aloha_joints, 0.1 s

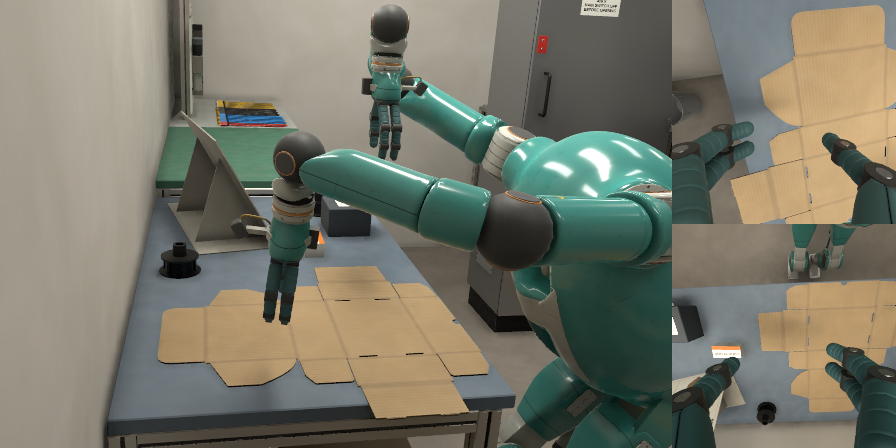R joints 128 77 -52 113 124 -115 -14, 388 -205 297, 0 0 -100, 0 100 0, 95, tips 0 -58 146, 12 54 147, -12 54 147. L joints 116 57 -70 74 -81 89 -59, 628 156 132, 7 -16 -98, -22 -96 14, 73, tips 0 51 146, 12 -39 142, -12 -39 142. Torso joints 369. Base. Camera 749 1094 566, -20 -93 -31, -98 19 5
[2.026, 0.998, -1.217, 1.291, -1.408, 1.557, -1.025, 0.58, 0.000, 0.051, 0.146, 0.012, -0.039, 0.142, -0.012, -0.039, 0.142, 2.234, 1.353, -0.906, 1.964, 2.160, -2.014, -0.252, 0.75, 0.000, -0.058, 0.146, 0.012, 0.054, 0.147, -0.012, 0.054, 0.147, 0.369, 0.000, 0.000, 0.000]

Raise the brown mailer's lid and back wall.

[1.971, 0.955, -1.213, 1.143, -1.426, 1.494, -1.199, 0.44, 0.000, 0.042, 0.141, 0.012, -0.029, 0.131, -0.012, -0.029, 0.131, 2.234, 1.353, -0.905, 1.965, 2.161, -2.014, -0.252, 0.67, 0.000, -0.055, 0.146, 0.012, 0.055, 0.147, -0.012, 0.055, 0.147, 0.369, 0.000, 0.000, 0.000]
